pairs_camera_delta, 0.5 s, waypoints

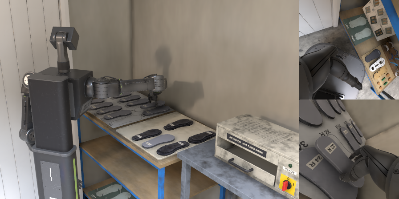R 26 31 2458, 14 88 45, -59 -29 75, 32, tips 13 9 105, 13 71 106, 5 38 53, -8 36 47, -18 35 43. L -438 543 2303, 83 56 -10, 22 -48 -85, 81, tips 13 10 103, 18 -89 104, 3 -90 105, -10 -90 102, -24 -88 86. Base. Camera 1804, 0 -93 -36

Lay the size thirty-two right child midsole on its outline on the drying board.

R: position x=-38 y=+1 z=+53 rotation rx=+0.1 ry=+0.1 rz=-0.1 grip=-15 thumb thumb_x=+1 thumb_y=+13 thumb_z=-1 index index_x=+1 index_y=-13 index_z=-1 middle middle_x=+0 middle_y=+0 middle_z=+1 ring ring_x=+0 ring_y=-1 ring_z=+0 little little_x=+0 little_y=+0 little_z=+0 | L: position x=+0 y=+0 z=+0 rotation rx=+0.0 ry=+0.0 rz=-0.1 thumb thumb_x=+0 thumb_y=+0 thumb_z=+0 ring ring_x=+0 ring_y=+0 ring_z=+0 little little_x=+0 little_y=+0 little_z=+0 | base forward=+0 left=+0 turn_left=+0.0
